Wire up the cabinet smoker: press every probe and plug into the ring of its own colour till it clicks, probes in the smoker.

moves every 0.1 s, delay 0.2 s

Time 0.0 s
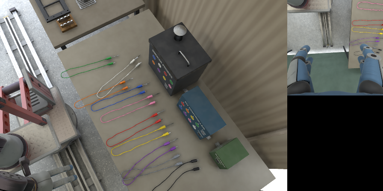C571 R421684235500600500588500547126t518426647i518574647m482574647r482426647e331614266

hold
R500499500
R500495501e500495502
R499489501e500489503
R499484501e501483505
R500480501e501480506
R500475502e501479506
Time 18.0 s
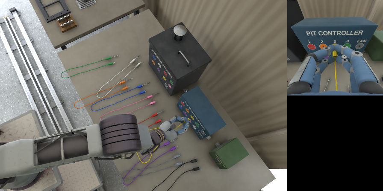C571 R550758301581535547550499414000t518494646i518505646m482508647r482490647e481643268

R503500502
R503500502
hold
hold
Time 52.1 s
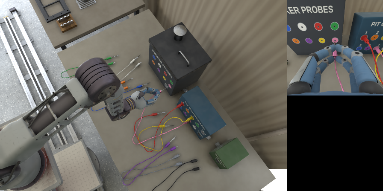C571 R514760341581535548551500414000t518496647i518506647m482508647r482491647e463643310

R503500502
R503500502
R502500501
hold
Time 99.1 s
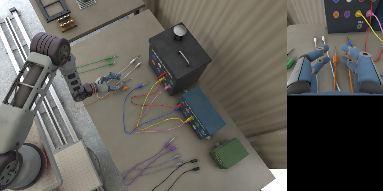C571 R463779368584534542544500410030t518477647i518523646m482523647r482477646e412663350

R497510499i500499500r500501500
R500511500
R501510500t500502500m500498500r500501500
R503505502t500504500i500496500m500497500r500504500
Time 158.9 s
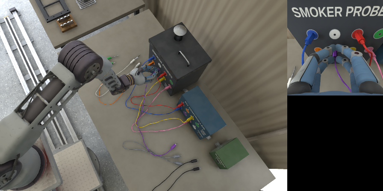C571 R512760374580536548551500414000t519496647i518507648m482509647r482491647e448645327

R486488490t500482499i500515499m500513499r500487499
R483476483t500483500i500516500m500517501r500484500
R485466477m500512501r500488501
R491462469500499500500
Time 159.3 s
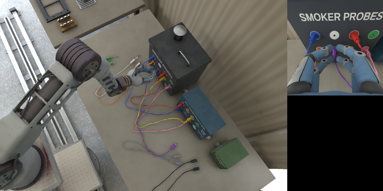C571 R507755370581535548551500414020t519481647i518517646m482517646r482482646e446640327

R498467462r500499500
R507480454500498500500
R513494450500497500500
R517504447500496500500
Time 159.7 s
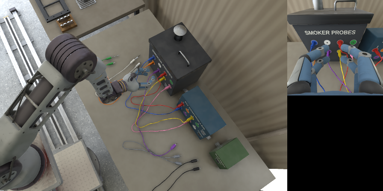C571 R505741354580535550553500415030t519477647i518523647m482523647r482477646e450625317

R518508448500496500500
R519510448500496500500
R518511448501496500500
R518511448501496500500
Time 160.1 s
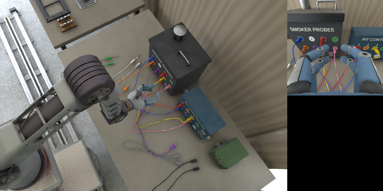C571 R512744331577535554558500418030t519477647i518523647m482523647r482477646e465627298

R518511448500496500500
R518511448500496500500
R519511448500496500500
R519510448500496499500
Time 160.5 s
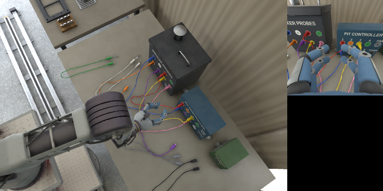C571 R520749309573535559562501422030t519477647i518523647m482523647r482477646e477632273

R518510448500496500500
R518511448500497500500
R518513450500497500500
R517522455
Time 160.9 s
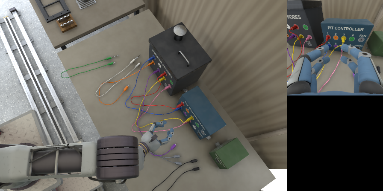C571 R527753287570534563567500425030t519477647i518523647m482523647r482477646e481637247

R516532462499499500500
R513542477
R509545491500500500500
R506540499
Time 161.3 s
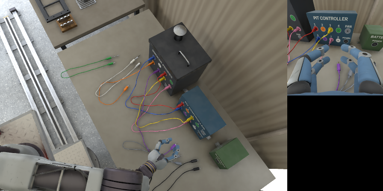C571 R534766271569534564568500427030t519477647i518523647m482523647r482477646e483650232

R503530501
R501517502
hold
hold
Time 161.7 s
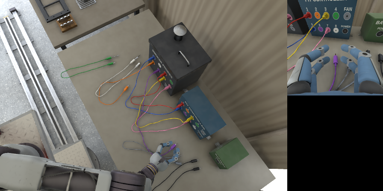C571 R535779271569534564568500427030t519477647i518523647m482523647r482477646e484663232

hold
R499504498t500504500i500496500m500497500r500503500
R498508497t500505500i500495500m500495500r500504500
R499511498t500505500i500495500r500504500
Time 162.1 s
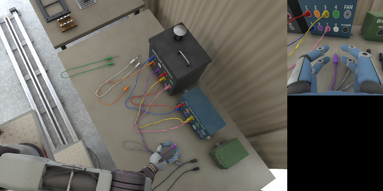C571 R535780271569534564568500427029t519478647i518523647m482522647r482478646e484664232

R500510500t500504500i500495500m500495500r500504500
R500509500t500502499i500497499m500498499r500502499
R500507500t500506498i500492497m500493497r500507498
Rt500509497i500488496m500489496r500512496
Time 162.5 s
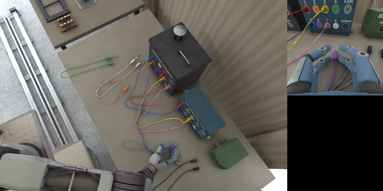C571 R535784270569534564568500427017t519484647i518517647m482516646r482482646e484668231

R500502500t500509497i500488496m500489496r500512496
Rt500503499i500496499m500496499r500505499
Rt500502500i500496499m500494499r500506499
R500500500t500502499i500497499m500493498r500506498
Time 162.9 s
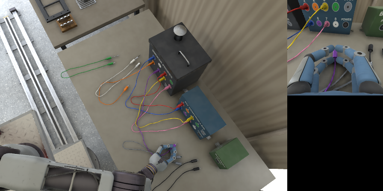C571 R535785270569534564568500427000t519492644i518506643m482509644r482490644e484669231

hold
Ri500497499r500506497
Rt500496502i500505502m500502501r500498501
hold
hold
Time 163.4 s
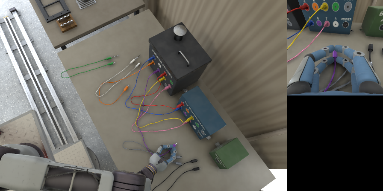C571 R535785270569534564568500427000t519492644i518506643m482509644r482490644e484669231

Rt500504499i500496499m500495498r500505498
Rt500508497i500491496m500490496r500510496
hold
Ri500493498m500491497r500509497
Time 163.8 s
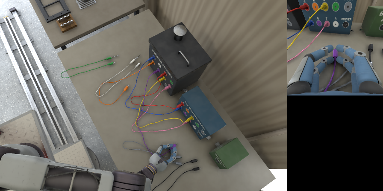C571 R535785270569534564568500427001t519491645i518508644m482509645r482490645e484669231

Rt500504499
Ri500494498m500490496
Rt500505498r500510496
Ri500493497
Rm500489496
Rt500505498
hold
Rr500511496
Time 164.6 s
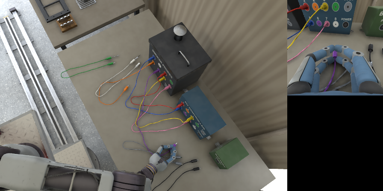C571 R535785270569534564568500427000t519493645i518505644m482509645r482490645e484669231

hold
Rt500506498
hold
Rm500489495
Ri500492497r500512495
hold
hold
Rm500488495
Rt500506497
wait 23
R499490499
R498479499
R499466498
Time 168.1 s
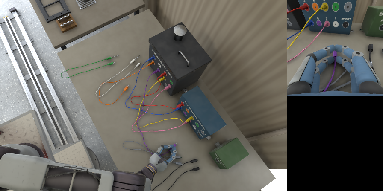C571 R535785270569534564568500427000t519494645i518505644m482509646r482490646e484668231

R499458499500501500500
R500452502500503500500
R501452508500504500500
R502459520500506500500
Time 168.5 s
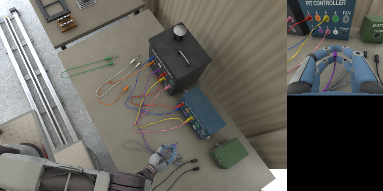C571 R534769270570534563567500426000t519494645i518505644m482508646r482490646e483650232

R503468532500507500500
R505480543500507500500
R506490548501507500500
R506498550500507500500
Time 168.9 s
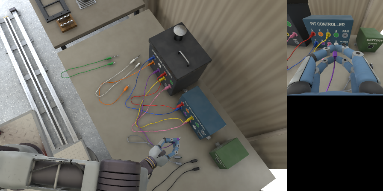C571 R536753280575535556560500420000t519494645i518505644m482508646r482490646e481636247

R507504549500506499500
R506516543500504499500
R506529535500503500500
R505537522
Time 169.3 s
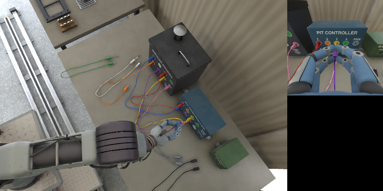C571 R539753300580534550553500415000t519494645i518505644m482509646r482490646e480639269

R503541511
R502536503
R501527501
R500514500
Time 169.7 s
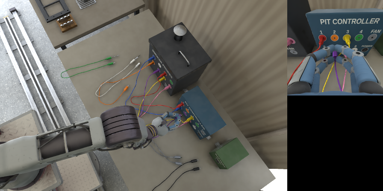C571 R541769308581534548551500414000t519494645i518505644m482509646r482490646e482655276

R500505500
hold
hold
hold
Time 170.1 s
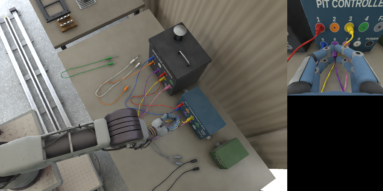C571 R541774309581534548551500414000t519494645i518505644m482509646r482490646e482658276

R503499502
R506499503
R507499504
R507499505
R506499504
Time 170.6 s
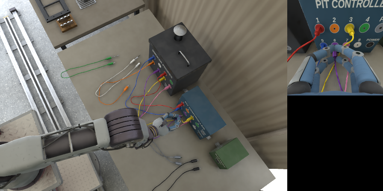C571 R543774310581534548551500414000t519494645i518505644m482509646r482490646e482658276

R504500502
R503500502
R503500502
R504500502
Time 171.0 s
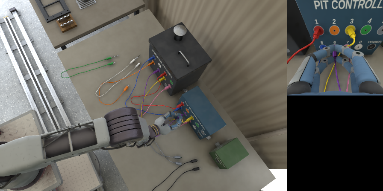C571 R545774311581534548551500414000t519494645i518505644m482509646r482490646e482658277

R504500502
hold
hold
R504500503
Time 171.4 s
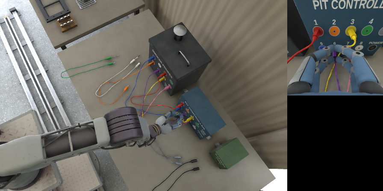C571 R546774312581534548551500414000t519494645i518505644m482509646r482490646e482659277

R507500504
R509499505
R509499505
R510498506
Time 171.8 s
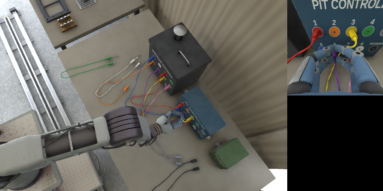C571 R547774312581535548551500414000t519494645i518505644m482509646r482490646e481659278

R511498506
R508499505
hold
hold
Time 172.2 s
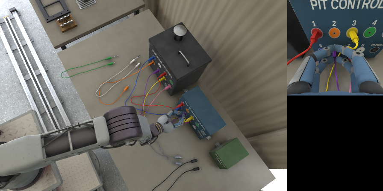C571 R548774313580536548551500414000t519494645i518505644m482509645r482490645e481659278

R503500502t500504498i500494497m500491496r500510496
R498499499t500496500i500503500m500500499r500501499
R492495495t500487501i500514502m500511501r500491501
R486488490501501499500t500484501i500517502m500514501r500487501
R483477484501503500500t500488501i500518502m500514501
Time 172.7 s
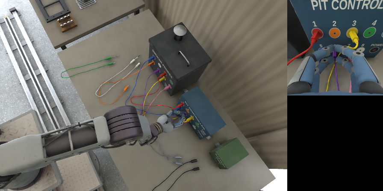C571 R547773312581535548551500414003t519489645i518508645m482510645r482489645e481658278

R483467478500506500500i500514501m500507501r500493501
R486462471500511500500i500512501
R489467466500514500500i500506500
R493482459500517500500i500499500
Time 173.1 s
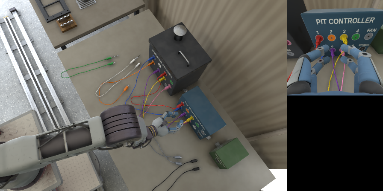C571 R540761303585534540543500410033t519477646i518526646m482523647r482477647e480645276

R495497453500518500500i500496500
R497509451500519500500i500495500
R498515451500519500500
R499519452500517500500
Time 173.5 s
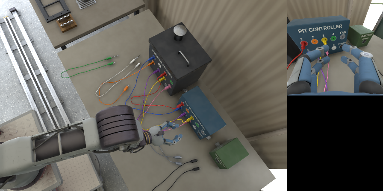C571 R538758283592535518519500402031t519477646i518525646m482523647r482477647e480641272

R500522453500515500500
R503529462499511500500
R505536472499506500500
R506535484500503500500
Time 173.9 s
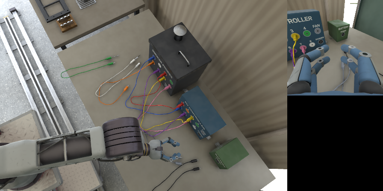C571 R538767264594535498498500400030t519477646i518523646m482523647r482477647e483651265

R505528494
R503515500
R501505500
hold
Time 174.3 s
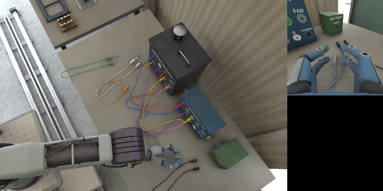C571 R540779259594534495495500400030t519477646i518523646m482523647r482477647e485663262

hold
R498505501t500501500i500499500m500498500r500502500
R496509501t500504500i500496500m500495500r500505500
R497511501m500495500r500505500
R499510500t500504500i500496500m500495500r500505500
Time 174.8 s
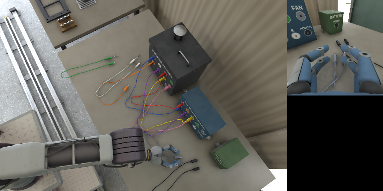C571 R539781259594535495495500400027t519478646i518522646m482521647r482479647e485665263

R500509500t500501500i500499500m500499500r500501500
R500507500t500503499i500495499m500494498r500506498
R500504500t500507498i500490497m500489496r500511496
Rt500509497i500487495m500487495r500513495
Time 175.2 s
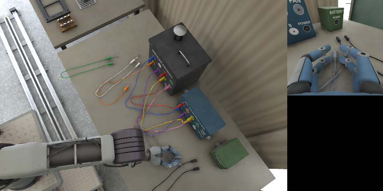C571 R539785259594534495495500400020t519482646i518518646m482517646r482483646e485668263

Rm500489496r500510496
Ri500495499m500494499r500505499
Rt500502500i500497500m500492498r500507498
Rt500502500i500497500m500491497r500508497
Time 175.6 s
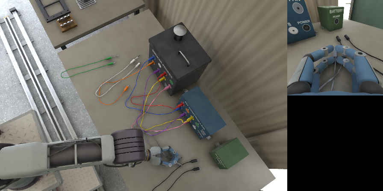C571 R539785259594534495495500400000t519491643i518506642m482510644r482491644e485669263

Rt500503500i500497499m500490496r500509497
Rt500503499i500497499
Rt500503499i500496499r500510496
Rt500503499m500489496r500510496
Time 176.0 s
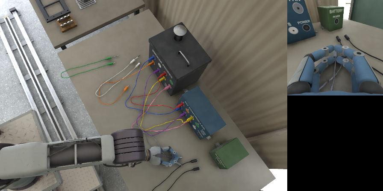C571 R538785259594535495495500400000t519492644i518505642m482510645r482491645e485669263

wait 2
Rt500504499r500511496
hold
Ri500495499m500488496
Ri500495498m500488495
Rt500504498i500494498m500487495r500511495
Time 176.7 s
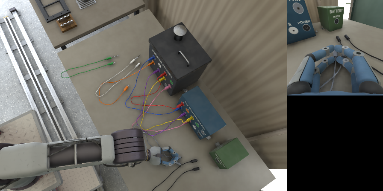C571 R538785259594535495495500400000t519493644i518505644m482510646r482491645e485669263

hold
Rr500512495
hold
hold
hold
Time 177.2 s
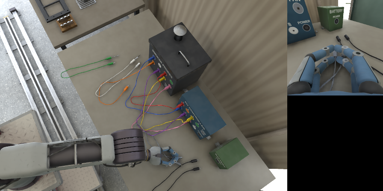C571 R538785259594535495495500400000t519493644i518505644m482510646r482491645e485669263

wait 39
R500496500
R499490500
R498485500
R498484501
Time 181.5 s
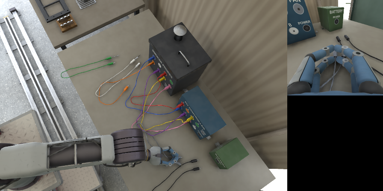C571 R538783259594535495495500400000t519493644i518505644m482509646r482491646e485667263

R499490501
R500496500
hold
hold
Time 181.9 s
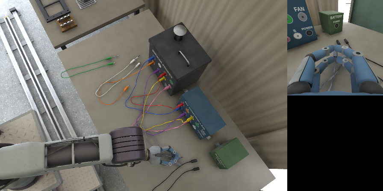C571 R538779260594535495495500400000t519493644i518505644m482509646r482491646e485662263

hold
R502490503
R505479505500499500500
R508473508500493500500
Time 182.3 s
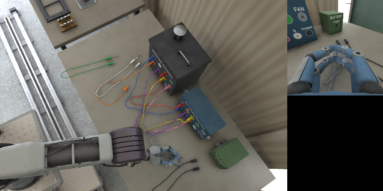C571 R538777260594535495495500400000t519493644i518505644m482509646r482491646e485661263

R511473509500487500500
R511477510500483500500
R512481510500482500500
R512484509500482500500
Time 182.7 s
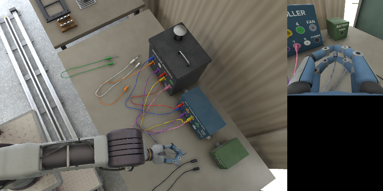C571 R542766264593534510511500401000t519493644i518505644m482509646r482491646e484650258

R512485510500482500500
R513486511500481500500
R515486513500482500500
R520485517500486500500
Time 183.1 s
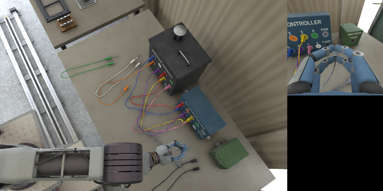C571 R547760270587535534537500407000t519493644i518505644m482509646r482491646e483644248

R523487522500489500500
R520498520
R515509513
R507509507
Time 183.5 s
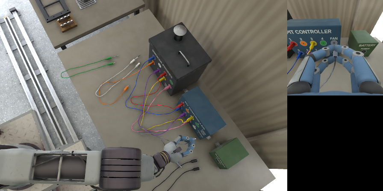C571 R556755278581534548551500414000t519493644i518505644m482509646r482491646e483642248

R502503501
R500500500500500500500
hold
hold
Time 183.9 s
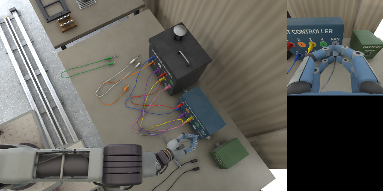C571 R558758280581535548551500414000t519493644i518505644m482509646r482491646e483644249

hold
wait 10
R501500500
R503500502
R505500503
